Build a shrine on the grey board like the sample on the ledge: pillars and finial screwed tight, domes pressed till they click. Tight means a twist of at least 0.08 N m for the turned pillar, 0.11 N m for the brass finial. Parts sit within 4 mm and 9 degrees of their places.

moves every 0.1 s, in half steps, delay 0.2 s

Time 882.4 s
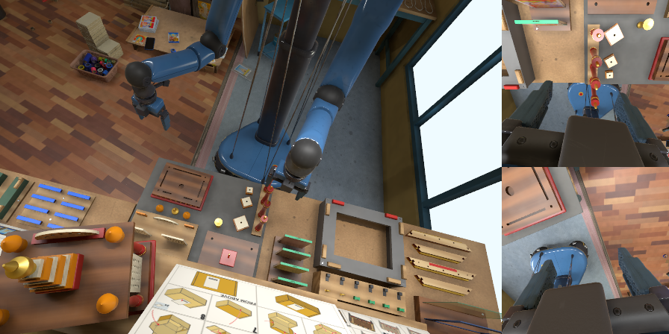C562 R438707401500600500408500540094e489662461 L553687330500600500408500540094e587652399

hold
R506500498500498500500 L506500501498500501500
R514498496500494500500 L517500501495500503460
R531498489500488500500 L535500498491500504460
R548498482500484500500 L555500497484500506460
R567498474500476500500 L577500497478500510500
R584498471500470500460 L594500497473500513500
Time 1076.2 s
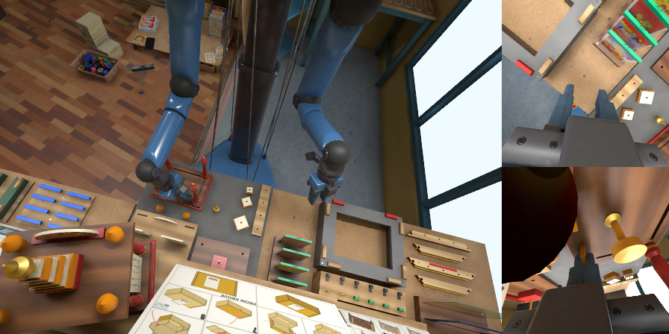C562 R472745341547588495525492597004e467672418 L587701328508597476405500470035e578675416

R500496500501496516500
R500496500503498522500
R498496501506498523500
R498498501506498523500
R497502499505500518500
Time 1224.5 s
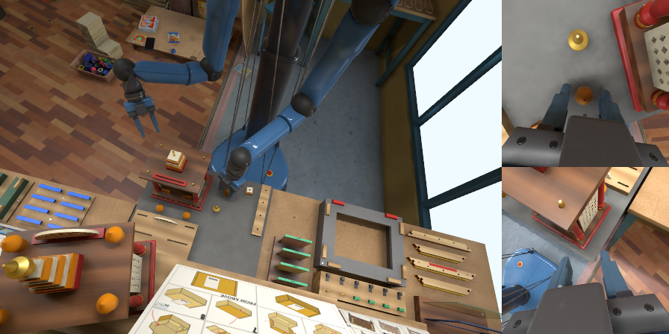C562 R434713392526582449411500454044e487687457 L509752350482597481427500568045e576680415

hold
L501500502
L501500502500500500460
L500500500500500500460
L500500500500500500460
L500500500500500500462
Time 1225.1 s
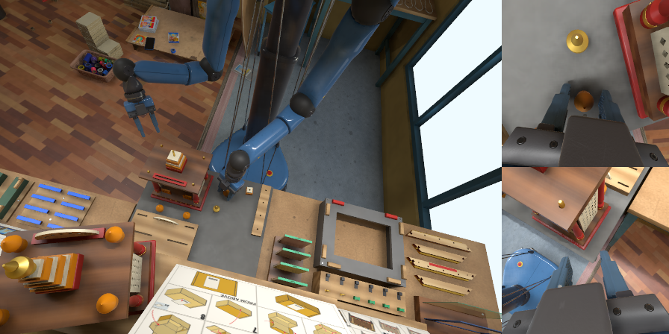C562 R434713392526582449411500454044e487687457 L508755350482597481427500568045e575679414

hold
hold
L501494502
L501482502
L500460500
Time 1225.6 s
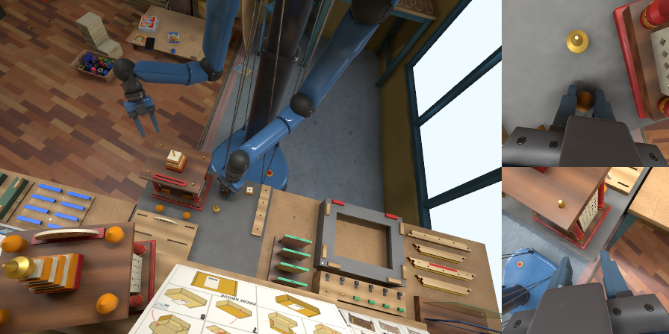C562 R434713392526582449411500454044e487687457 L508755350482597481427500568027e575679414

L498436501500502500500
L497416502500504500500
L494404506502506499500
L494398509502508499500
L491394511500512500500
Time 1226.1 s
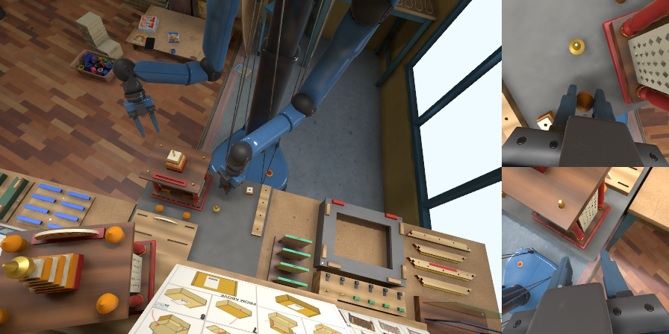C562 R434713392526582449411500454044e487687457 L508739350481596481428500570027e577681416

L483396514500514500500
L475398519500514500500
L460406527502514499500
L446418534502514499500
L435436536500514500500
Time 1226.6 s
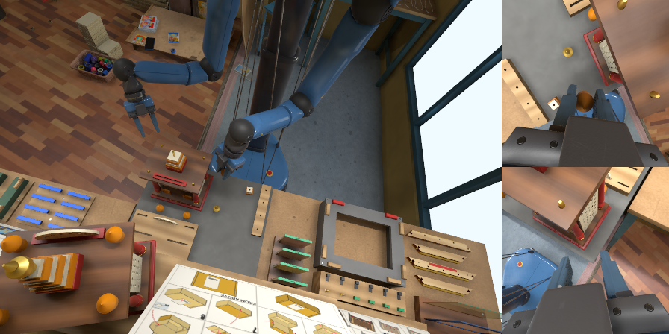C562 R434713392526582449411500454044e487687457 L503711355479596483437500578027e574679414

L434458534500514500500
L442480529500510500500
L455494523500506500500
L473502513500504500500
L489510505
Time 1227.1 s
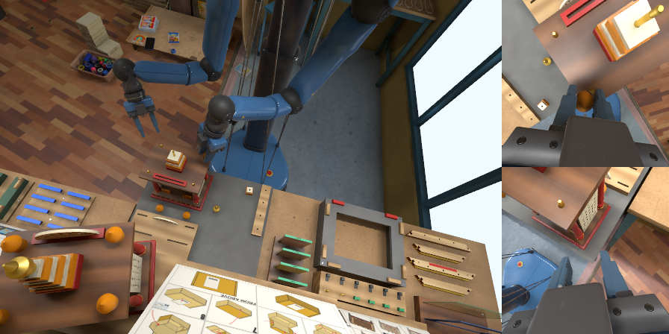C562 R434713392526582449411500454044e487687457 L487699363478597486446500584027e562673412

L498512501
hold
hold
hold
hold
L500502500
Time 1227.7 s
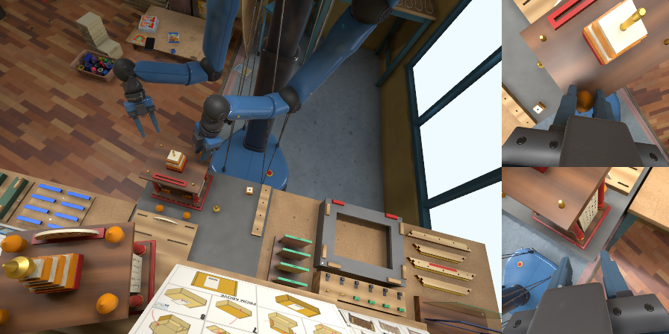C562 R434713392526582449411500454044e487687457 L484701365478597486447500585027e560673413

L500504500
L502506499
L502508499
L500508500
L501508502
L501508502
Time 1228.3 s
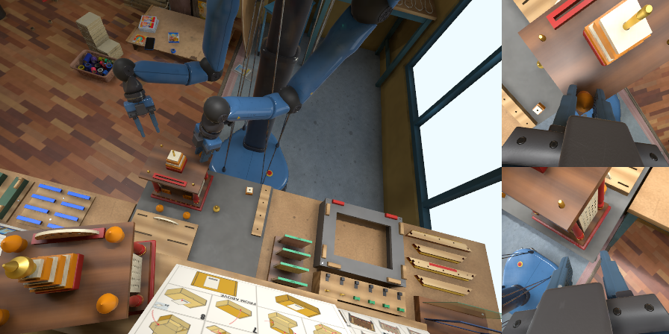C562 R434713392526582449411500454044e487687457 L484702364478597486447500585027e561673413

L500506500
hold
L500502500
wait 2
L500506500
L500510500
L500514500
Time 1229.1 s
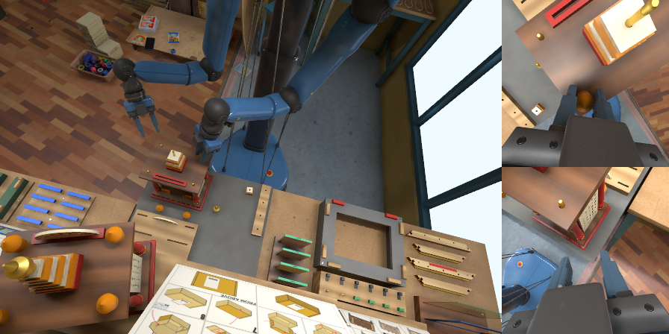C562 R434713392526582449411500454044e487687457 L484703364478597486447500585027e561673413

L500518500500500500500
L500522500
L500524500
hold
hold
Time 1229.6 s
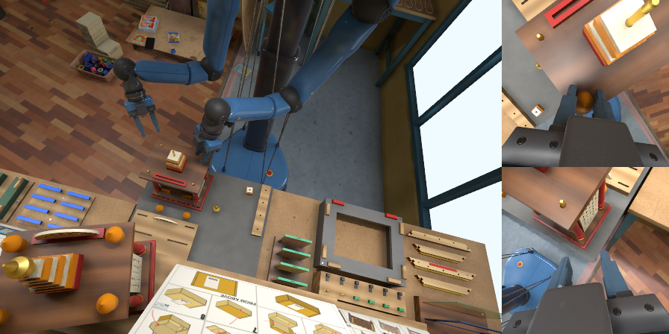C562 R435712392526582449411500454044e487687457 L484704364477596485447500585027e561673413

hold
L501516502
L501512502
L501506502
L501504502502500499514
L501502502
hold
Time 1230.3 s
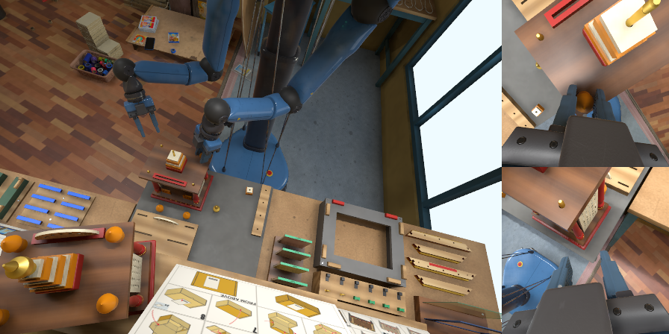C562 R434713392526582449411500454044e487687457 L484704364478596486447500585027e561673413

hold
hold
hold
hold
L503488501
L507476503
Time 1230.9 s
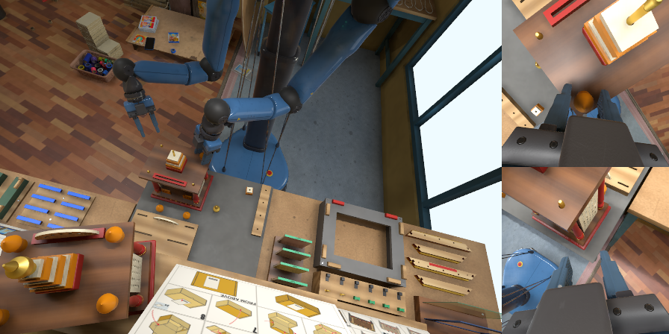C562 R434713392526582449411500454044e487687457 L484704365478597486447500585041e561673413

L508464504
L510460508
L512468507500498500500
L516482506500496500504
L531494506502490499500
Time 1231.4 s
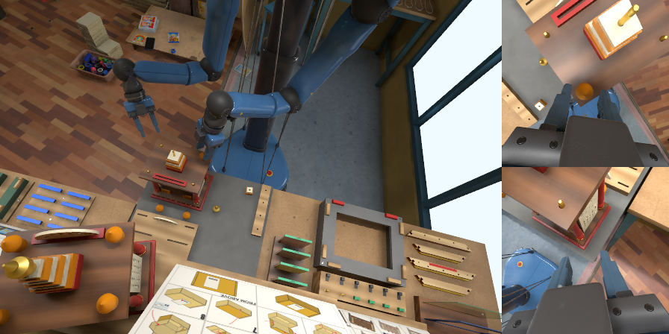C562 R434713392526582449411500454044e487687457 L486696366478596486447500585041e561673413

L548504507502482499500
L564518505502474499500
L574532506502468499500
L575546500502464499500
L572558495501464497500
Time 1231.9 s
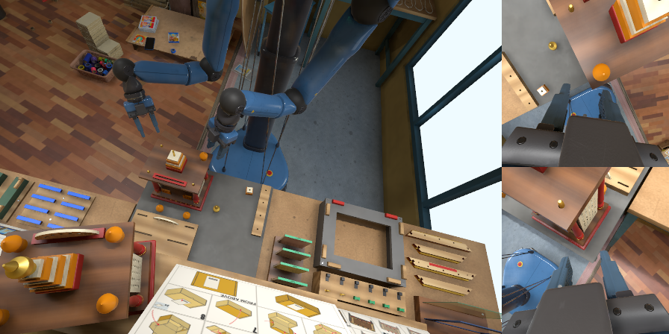C562 R434713392526582449411500454044e487687457 L497697367480597484436500577045e567677416

L567566489502464496500
L561570483502464499500
L556576479502464499500
L554580481502464499500
L552582480502466499500
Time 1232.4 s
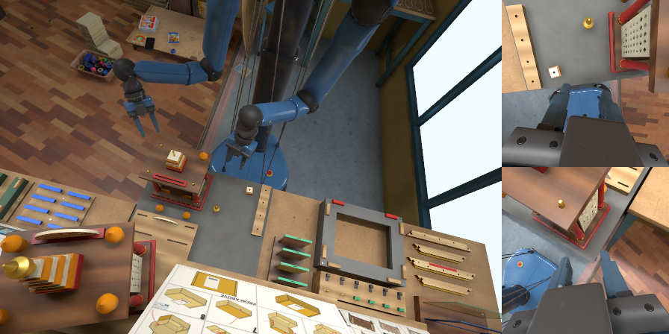C562 R434713392526582449411500454044e487687457 L517715364489597480412500547045e582684423

L550584478502466499500
L546582479502468499500
L539576483500472500500
L529566486500480500500
L519556489500488500500
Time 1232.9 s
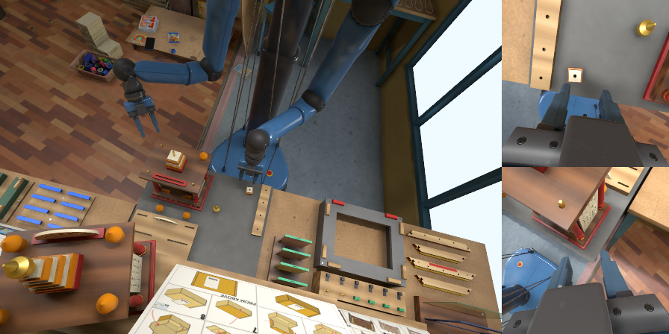C562 R434713392526582449411500454044e487687457 L531738359496598480401500517045e589686427

L509538492500494500500
L504524495
hold
L500502500
hold
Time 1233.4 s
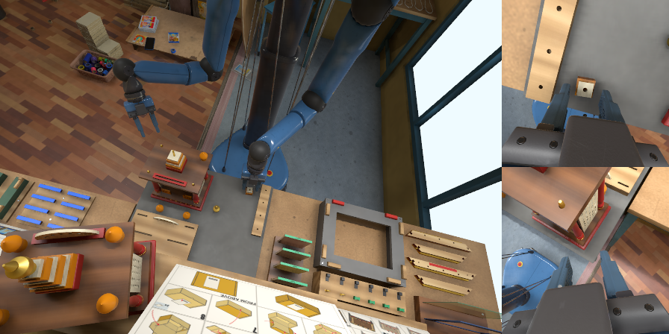C562 R434713392526582449411500454044e487687457 L534750356498598480400500509045e590686426

hold
L500506500
L499514498
L499524496
L501530494
L499526496
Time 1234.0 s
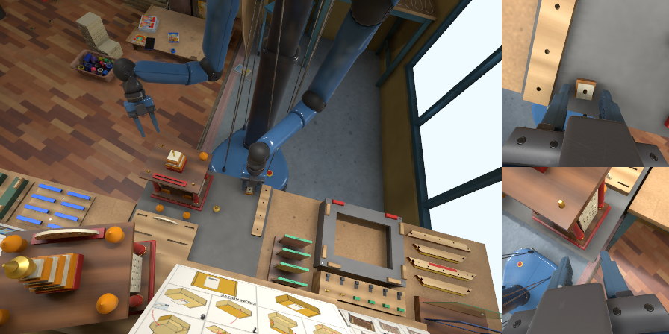C562 R434713392526582449411500454044e487687457 L534752356498598479400500509045e590686426

L498516497
hold
hold
L500500500500498500460
L501500502500498500460
L500498500500500500460
